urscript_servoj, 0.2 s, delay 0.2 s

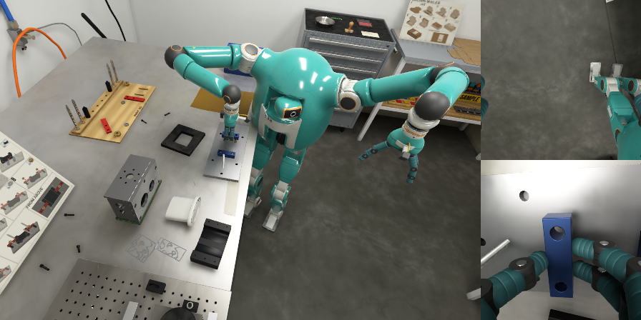R joints 90 65 -75 134 -80 86 -114, 289 -160 966, -12 -4 -99, 93 35 -12, 18, tips 0 -19 145, 12 16 146, -12 16 146. L joints 3 129 17 94 -51 95 -75, 352 436 1193, 1 0 -100, 0 -100 0, 126, tips 0 75 145, 12 -74 147, -12 -74 147. Torso joints 481. Base. Camera 1074 267 1804, -60 -28 -75, -50 86 8
servoj([1.5780, 1.1391, -1.3080, 2.3319, -1.3958, 1.4985, -1.9842]) # right
rq_move(219) # right
set_thumb([0.000, -0.019, 0.145]) # right
set_index([0.012, 0.016, 0.146]) # right
set_middle([-0.012, 0.016, 0.146]) # right
servoj([0.0561, 2.2498, 0.2965, 1.6444, -0.8896, 1.6569, -1.3109]) # left
rq_move(0) # left
set_thumb([0.000, 0.075, 0.145]) # left
set_index([0.012, -0.074, 0.147]) # left
set_middle([-0.012, -0.074, 0.147]) # left
set_torso([0.481])
set_base([0.000, 0.000, 0.0000])

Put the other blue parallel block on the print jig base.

servoj([1.5487, 1.1361, -1.3260, 2.3591, -1.4675, 1.4773, -1.9585]) # right
rq_move(250) # right
set_thumb([0.000, -0.007, 0.140]) # right
set_index([0.012, 0.008, 0.142]) # right
set_middle([-0.012, 0.006, 0.142]) # right
